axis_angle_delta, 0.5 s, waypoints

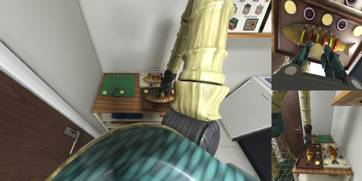R 346 -574 112, 1 0 -100, -65 -76 -1, 40. Base. Head -40 50. Camera 109 -51 789, 49 -41 -77, -65 -76 0

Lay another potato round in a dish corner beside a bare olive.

position: -14.9 -6.6 -3.4; rotation: -0.76 0.64 -0.13 0.4; gripper: 3.9
base: 0.0 0.0 0.0
